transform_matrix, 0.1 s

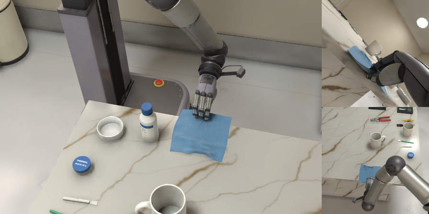R 408 -423 9, 0 -61 -79, 0 -79 61, 0, tips 14 33 104, 18 45 105, 4 42 102, -11 46 102. Camera 586 -1226 995, -23 62 -75, 96 28 -7
matrix: 1.000 -0.002 -0.003 0.408 -0.003 -0.792 -0.610 -0.423 -0.001 0.610 -0.792 0.009; gripper: 0.000; thumb: 0.014 0.033 0.104; index: 0.018 0.045 0.105; middle: 0.004 0.042 0.102; ring: -0.011 0.046 0.102

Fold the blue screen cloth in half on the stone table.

matrix: 1.000 -0.003 -0.002 0.408 -0.004 -0.898 -0.440 -0.425 -0.001 0.440 -0.898 0.012; thumb: 0.014 0.034 0.104; index: 0.018 0.044 0.104; ring: -0.010 0.046 0.102
